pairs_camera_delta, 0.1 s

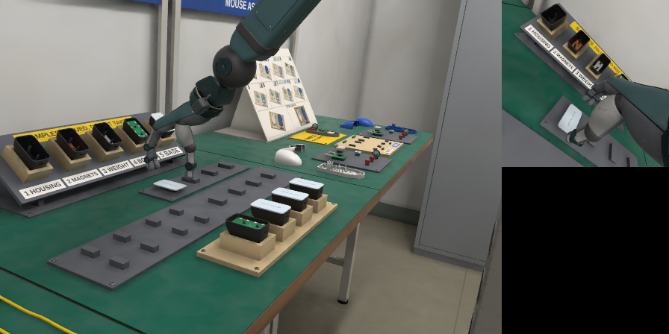R -155 2 902, -10 95 28, -87 -22 44, 70, tips 15 4 125, 24 89 125, 6 89 126. Base. Camera 310, 8 -96 -28

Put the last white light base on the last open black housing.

position x=-1 y=+1 z=-2 rotation rx=+0.2 ry=+0.0 rz=-0.1 grip=-1 thumb thumb_x=+0 thumb_y=+0 thumb_z=+0 index index_x=+0 index_y=+0 index_z=+0 middle middle_x=+0 middle_y=+0 middle_z=+0 | base forward=-1 left=+0 turn_left=+0.0
